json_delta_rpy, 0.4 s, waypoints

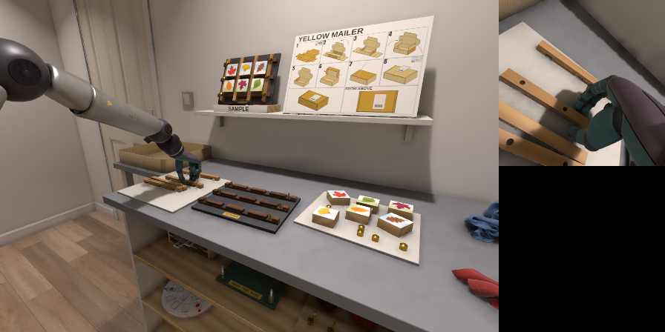R 706 197 847, 0 0 -100, 98 18 0, 28, tips 15 25 124, 24 68 125, 6 68 125, -10 40 66, -21 39 60. Base. Camera 259 -519 1153, 71 64 -30, 66 -75 -1

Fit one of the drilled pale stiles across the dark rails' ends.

{"arm": {"position": {"x": 0.6, "y": 0.2, "z": -2.3}, "rotation": {"roll": 0.0, "pitch": -0.1, "yaw": 0.0}, "grip": 0.20, "thumb": {"thumb_x": 0.0, "thumb_y": 5.0, "thumb_z": 0.0}, "index": {"index_x": 0.0, "index_y": -5.0, "index_z": 0.0}, "middle": {"middle_x": 0.0, "middle_y": -4.0, "middle_z": 0.0}, "ring": {"ring_x": -0.1, "ring_y": -0.1, "ring_z": -0.5}, "little": {"little_x": -0.4, "little_y": 0.1, "little_z": -0.7}}}
